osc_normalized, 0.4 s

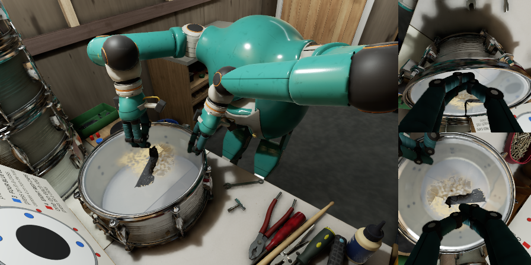R 508 -44 990, 10 7 -99, 87 48 12, 0, tips 0 1 140, 12 -2 144, -12 -3 143. L 389 25 914, 34 -28 -90, 74 67 7, 0, tips 0 -5 140, 12 9 138, -12 -1 146. Base. Camera 718 377 1378, -55 -54 -64, -65 75 -7

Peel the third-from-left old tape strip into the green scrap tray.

[-0.127, -0.069, -0.074, -0.068, 0.113, 0.000, 0.33, 0.000, -0.150, 0.006, 0.000, 0.137, 0.006, 0.000, 0.139, 0.007, 0.000, 0.000, 0.000, 0.000, 0.000, 0.000, 1.00, 0.000, 0.000, 0.000, 0.000, 0.000, 0.000, 0.000, 0.000, 0.000, 0.000, 0.000, 0.000]
